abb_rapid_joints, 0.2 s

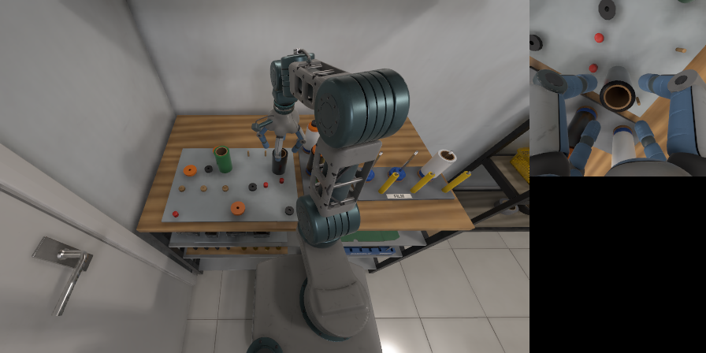R joints -10 -8 1 115 0 64 28, 523 127 143, 0 0 -100, 99 -17 0, 79, tips 0 -49 157, 50 0 158, 0 49 158, -50 0 158. Torso joints 545. Base. Head 2 55. Camera 12 166 686, 57 2 -82, 3 -100 0
MoveAbsJ [-10.3,-7.6,1.4,114.5,-0.1,64.2,27.7], vmax, fine, tool0;
g_MoveTo 79.4;
Set_thumb [0.0,-49.0,157.1];
Set_index [49.5,0.0,157.5];
Set_middle [0.0,49.4,157.6];
Set_ring [-49.5,0.0,157.7];
Set_torso [544.9];
Set_base [0.0,0.0,0.0];
Set_head [1.9,55.0];

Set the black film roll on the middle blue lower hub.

MoveAbsJ [-10.2,-7.6,3.7,117.7,-0.2,58.8,27.6], vmax, fine, tool0;
g_MoveTo 70.5;
Set_thumb [0.0,-44.0,157.1];
Set_index [44.5,0.0,157.5];
Set_middle [0.0,44.3,157.6];
Set_ring [-44.5,0.0,157.7];
Set_base [-0.2,0.0,0.0];
